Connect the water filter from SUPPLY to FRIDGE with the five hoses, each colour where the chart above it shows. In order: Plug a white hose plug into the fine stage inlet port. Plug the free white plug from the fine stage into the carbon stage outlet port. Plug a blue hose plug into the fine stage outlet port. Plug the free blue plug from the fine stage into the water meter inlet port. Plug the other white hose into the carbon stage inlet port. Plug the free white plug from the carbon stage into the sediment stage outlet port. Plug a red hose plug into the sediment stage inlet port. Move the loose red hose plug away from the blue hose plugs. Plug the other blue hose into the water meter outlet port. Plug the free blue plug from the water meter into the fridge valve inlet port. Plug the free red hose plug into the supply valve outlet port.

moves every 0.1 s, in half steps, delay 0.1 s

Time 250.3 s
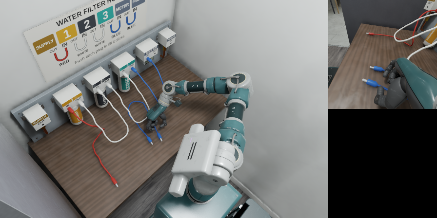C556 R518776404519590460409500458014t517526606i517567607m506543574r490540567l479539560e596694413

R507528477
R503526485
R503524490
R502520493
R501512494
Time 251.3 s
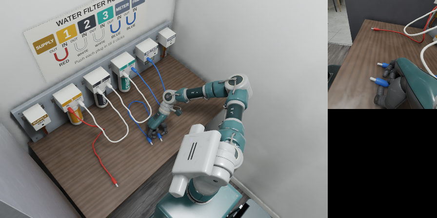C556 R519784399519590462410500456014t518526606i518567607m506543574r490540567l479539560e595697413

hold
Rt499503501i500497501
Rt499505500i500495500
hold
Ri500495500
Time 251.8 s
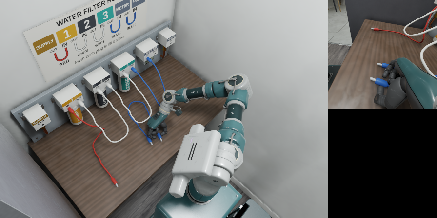C556 R519784399519590462410500456011t518528606i518565608m506543574r490540567l479539560e595697413

Ri500496500
Rt499502501i500496501
Rt499503500i500496500
Ri500496500
Rt499500500i500499500
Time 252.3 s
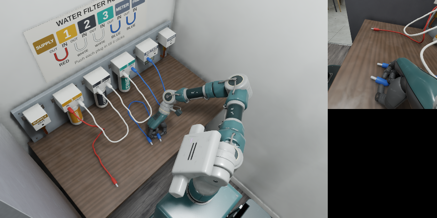C556 R519784399519590462410500456005t518531606i518559608m506543574r490540567l479539560e595697413

Rt501510495i502491495m500500498r500500498l500500499
Rt502519489i504483488m500500497r500500497l500500497
Rt503525485i505478484m500500497
R500496497m500500497r500500497l501500497
R503474500500498500500t503524486i505478486m500500497r500500497l501501498
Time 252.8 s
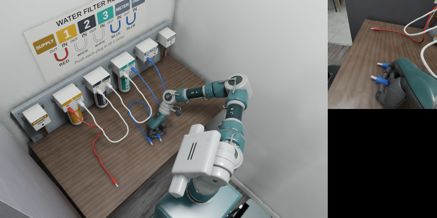C556 R519785399519590461410500456002t518534605i519557606m506543572r490540564l479539557e595697413

R504448505502492499500m500500497l501501498
R511432520509480495500t502519489i504481488m500500497r500500497l500500498
R517430535515466493500t501515492i503485491m500500497r500500497l500500498
R526432551521454491500t502516491i504484490m500500497l500500498
R531432558524446488500t502519489i504482488m500500497r500501497l500501498
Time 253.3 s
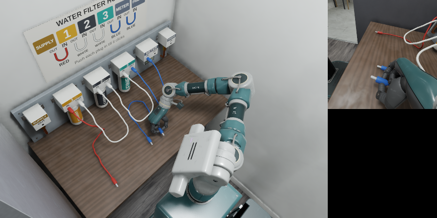C556 R522772404527592471418506443001t518534606i519557607m506543567r490540560l479540554e596691413

R534430562526444487500t503521487i505480486m500500497l500501498
R534430562526442487500t503523485i505478484m500501498
R534430562526442487500r499501498l500501499
R536432561526442487500m500501499
R536432561526442487500r499501499
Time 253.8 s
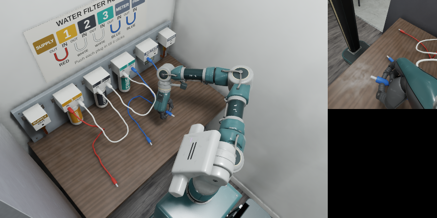C556 R531757420540592504451526417001t518535606i519557607m507544563r490541557l479541551e593684414

R537434563526442487500
R537434563526442487500
R540434563526442487500
R541432562526442487500
R541432562526444487500
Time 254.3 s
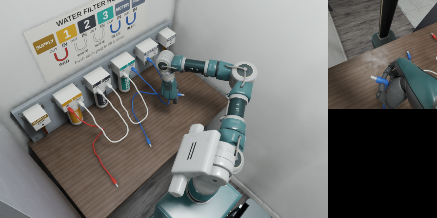C556 R540740437536583543497547412001t518535605i519557607m507545563r490542556l478542551e594678412

R541434562526444487500
R543434563528442488500
R541436564527442489500
R539438561526442487500e551506477
R532446559521444488500e547510478
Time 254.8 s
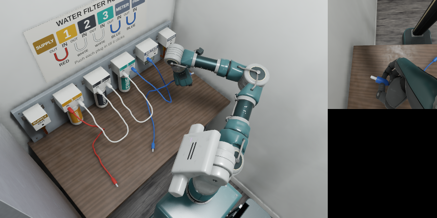C556 R549724455514567573541563434001t518535605i519557607m507545563r490542556l478542551e604677409

R524456555518442488500e547518478
R513470551514442489500e539522482
R503482546510442490500
R491496540503442490500
R482508535497440490500
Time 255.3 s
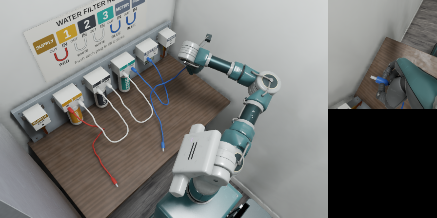C556 R553714469481557580571564471001t518535605i519557607m507545563r490542556l478542551e614681404

R467520529494440489500
R459530525490440487500
R452538523487442487500
R449542523484442487500
R446544522484440487500
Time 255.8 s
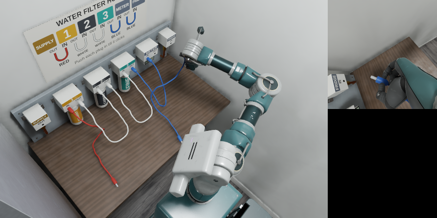C556 R544720477451565558582556507001t518535605i519557607m507545563r490542556l478542551e614683404

R445544521484440487500
R445542521484440487500
R445540521484442487500
R448538521487446487500
R455534518490454490500
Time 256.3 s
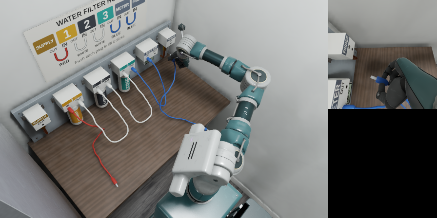C556 R530732482439577518576551541001t518535605i519557607m507545563r490542556l478542551e604680409

R466526512491464492500
R476516509493474495500
R487506503498486497500t504521487i505479485r500501499
Rt503517490i504483488m500501499l500501499
Rt503513493i503486492m500501498r500501498l500501498
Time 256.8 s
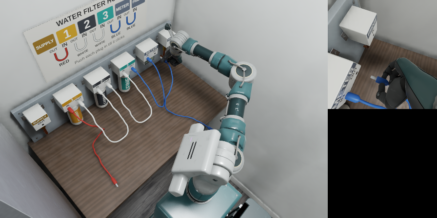C556 R522739485442581495565550558001t518535606i519557607m507545563r490542556l478542551e593679413

Rt501510495i502489494r500501499l500500499
Rm500500499
Rt501510495m500500501
hold
hold
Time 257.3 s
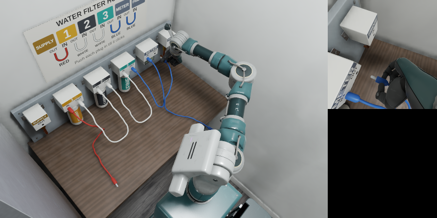C556 R522739485442581495565550558003t518534606i518558608m507546561r490543555l478542550e593679413

hold
R485500510500494500500
R472502522500490500500
R467502526500490500500
R473502521501494502500
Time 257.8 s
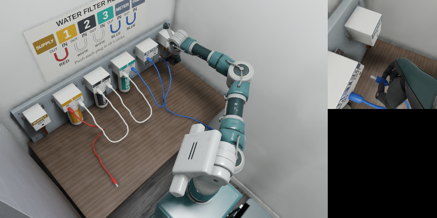C556 R519739487442581493563550560003t519534606i518558608m506546562r490543555l478542550e589679414

R481498515
R484496512
R489498506
hold
Rt502512494i503488492r500500501l501500501
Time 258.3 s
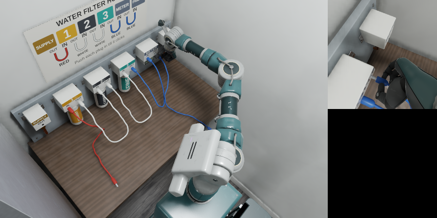C556 R514739492442581492561550562003t518534606i518558608m506546562r490543555l478542550e582680416

R500498497t502514493i503485491
Rt501510495i502489493
hold
hold
hold
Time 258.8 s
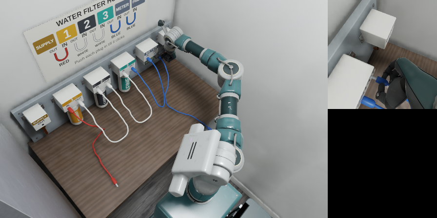C556 R514739492441581492561550562003t518534606i518558607m506546562r490543556l478542551e582680416

R497498500499502498500
R493498503498504497500
R488498504496508495500t502512495i503488493
R484496505496512495500t503514493i503485491
R484496505495514494500t504516492i503483489
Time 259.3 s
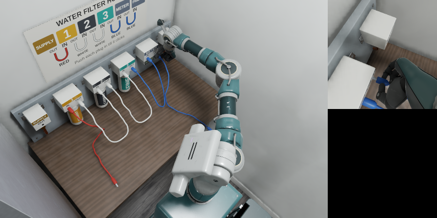C556 R514739492443582493563550559003t517534605i519558607m506546562r490543556l478542551e579680416

R481496505495512494500t504519489i501481486
R481496505496510495500t505521487i503479485
R482498507496510495500t506523486i505478484
R481498508t507523486
R481498508t506523486i505478485
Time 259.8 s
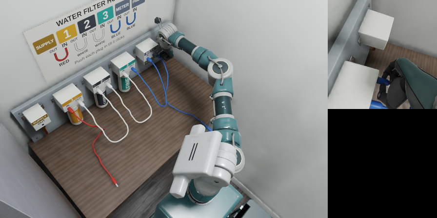C556 R512739494446584495572549550002t515535605i519558606m506546562r490543556l478542551e570680417

hold
R487498503
hold
hold
R494500499
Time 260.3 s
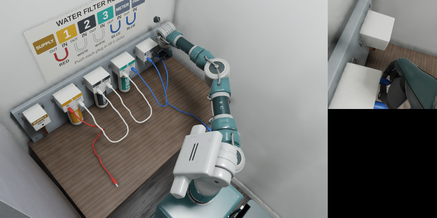C556 R511739494446584496573549548001t514536605i519558607m506546562r490543556l478542551e568680417

R499500496
R502500493
R504500492
R504500492
R504500492
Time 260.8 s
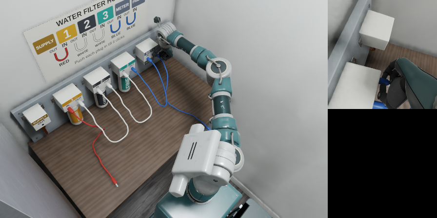C556 R512739494446584496572549549001t515535605i519558607m506546562r490543556l478542551e570680417

hold
hold
R501500494t504518490i504482489
R500500497t501506497i501493497
R502500496t500499500i500499500
R507500492t500499500i500501500
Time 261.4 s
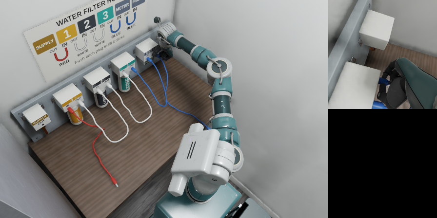C556 R512739494446584495572549549002t515535605i518558607m506546562r490543556l478542551e571680417

R516498482t500498499i500501499
R530492473498502501500t500498500i500502499
R543480468t500495500i500506499m500499502r500499501l500499501e553484493
R548474464494506502500t501493501i499507500m500498506r500500503
R540486458482518507500t501496501i499506501m500498507r500499504l501498505
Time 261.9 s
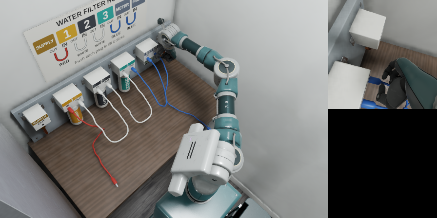C556 R517738490446584495572549548007t516531606i518561607m506545562r490543556l478542551e579678416

R533504451469530512500t501498500m500498508r500497505l500499503
R527516448461538516500t501500500m500500506r500498506l501498506
R528520445458542515500m500500505r500500504l500499504
R526520443459544512500r500501503l501499504
R525520442460544511500r500500502
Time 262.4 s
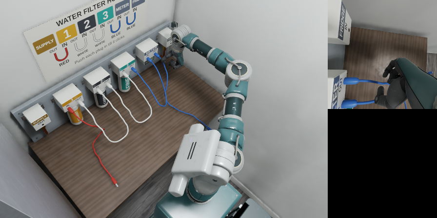C556 R525738479436576491575565515014t517527606i517567608m506543573r490541564l479539557e589679414

R525520442461546508500
R525520442461548506500l500500501
R525520444461548503500
R525520444464548500500
R526520443465548497500
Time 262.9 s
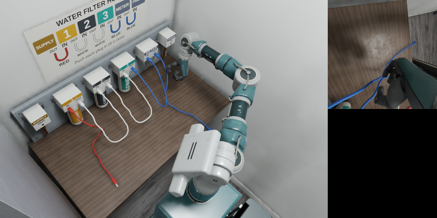C556 R531743465428569495566566464014t517527606i517567608m506543574r490541566l479539560e599683412

R526520443465550495500
R526520443467550493500
R526520443467550491500e538508480
R525520442467550488500
R526520443469550487500
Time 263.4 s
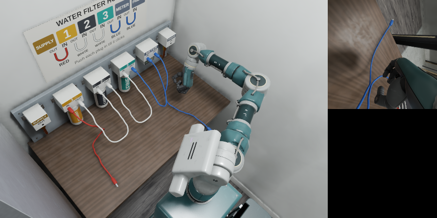C556 R538749452431573505543546423014t517527606i517567608m506543574r490541566l479539560e609687407

R530524445469550484500
R535528451471550482500
R540530458473548478500
R545534464473548476500
R549538468474548474500
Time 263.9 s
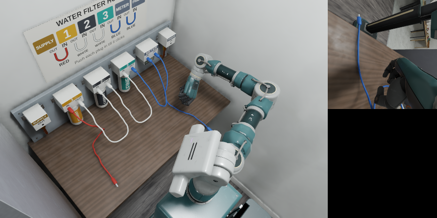C556 R546756440447584512509520402014t517527606i517567608m506543574r490541566l479539560e620692401

R553542470473548473500
R557544472476546470500
R557544472477546467500
R559544468477544465500
R561542464478542463500
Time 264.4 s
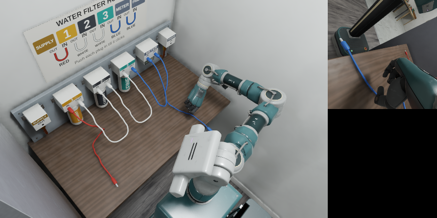C556 R561767433474596509471501404014t517527606i517567608m506543574r490541566l479539560e626696395

R560534457478540463500
R556526455481536464500
R548518457485528468500
R537512463488522476500
R520506477494512487500
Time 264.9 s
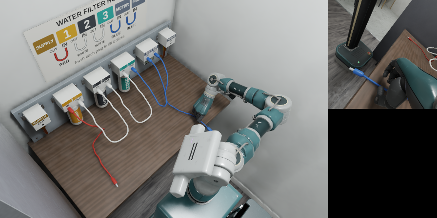C556 R576775423505600495441499419014t517527606i517567608m506543574r490541566l479539560e632698390

hold
R500498497499500498500
R499498498
hold
R505506491
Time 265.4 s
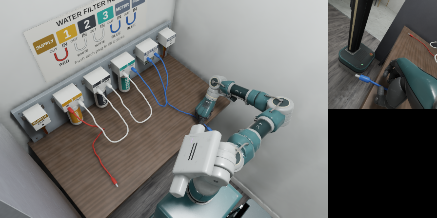C556 R579776421511599491437500423014t517527606i517567608m506543574r490541566l479539560e633698388

R518518478
R526526469
R528530468
R520528474498500501500e505490496
R513526482
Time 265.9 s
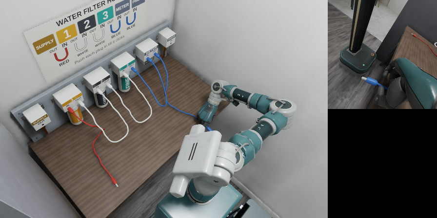C556 R583781416511599491437500423014t517527606i517567608m506543574r490541566l479539560e635699385

R507524489
R507524492
R503518495
hold
hold
